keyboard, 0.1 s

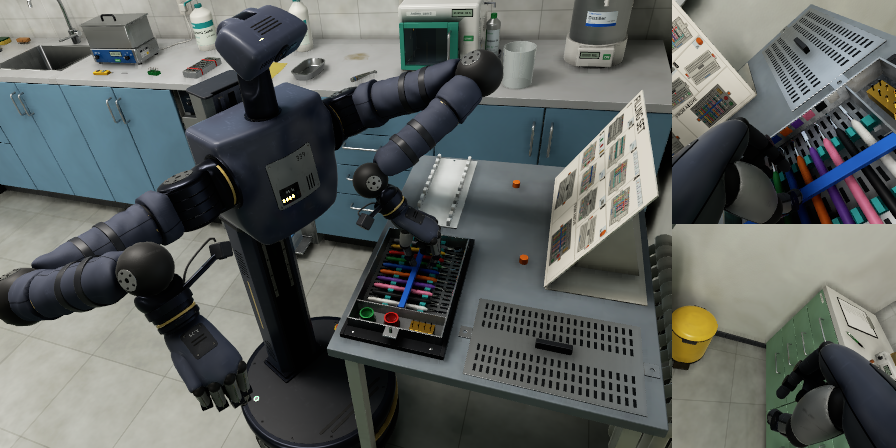R -225 623 427, 0 100 0, 69 0 -72, 5, tips 15 33 124, 16 61 125, 6 44 74, -10 40 66, -21 39 59. L 91 774 823, 1 100 0, -93 1 36, 11, tips 15 -28 125, 15 -65 125, 7 -43 74, -10 -40 66, -21 -39 59. Base. Camera 1707, -8 61 79, 99 13 0

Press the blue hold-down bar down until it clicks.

L> x1
